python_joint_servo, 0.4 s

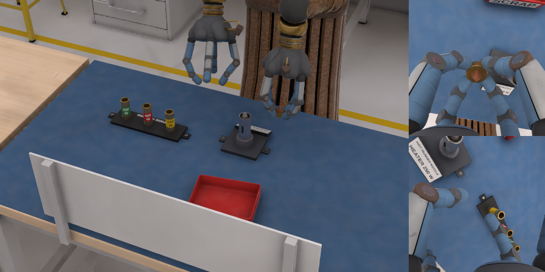R joints 75 37 -119 121 10 -78 134, 577 -124 172, 50 9 -86, 20 -98 2, 47, tips 0 -33 179, 144 0 159, 0 33 179, -144 0 159. L joints -35 8 21 104 -6 -92 155, 657 94 161, 34 -3 -94, 74 -61 29, 27, tips 0 24 178, 24 0 178, 0 -23 178, -23 0 178. Torso joints 677. Camera 2093 344 1307, -73 -24 -65, -29 96 -3
right.servo_j([1.304, 0.649, -2.075, 2.114, 0.183, -1.363, 2.345])
right.gripper.move(0.047)
right.move_thumb(0.000, -0.033, 0.179)
right.move_index(0.144, 0.000, 0.159)
right.move_middle(0.000, 0.033, 0.179)
right.move_ring(-0.144, 0.000, 0.159)
left.servo_j([-0.609, 0.133, 0.362, 1.821, -0.100, -1.597, 2.703])
left.gripper.move(0.027)
left.move_thumb(0.000, 0.024, 0.178)
left.move_index(0.024, 0.000, 0.178)
left.move_middle(0.000, -0.023, 0.178)
left.move_ring(-0.023, 0.000, 0.178)
torso.move(0.677)

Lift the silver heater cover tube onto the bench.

right.servo_j([1.011, 0.531, -1.805, 1.975, 0.260, -1.417, 2.158])
right.gripper.move(0.046)
right.move_thumb(0.000, -0.032, 0.178)
right.move_index(0.146, 0.000, 0.158)
right.move_ring(-0.146, 0.000, 0.158)
left.servo_j([-0.546, -0.050, 0.410, 1.869, -0.034, -1.230, 2.510])
left.gripper.move(0.013)
left.move_thumb(0.000, -0.006, 0.158)
left.move_index(-0.019, 0.001, 0.146)
left.move_middle(0.000, 0.020, 0.145)
left.move_ring(0.021, 0.000, 0.145)
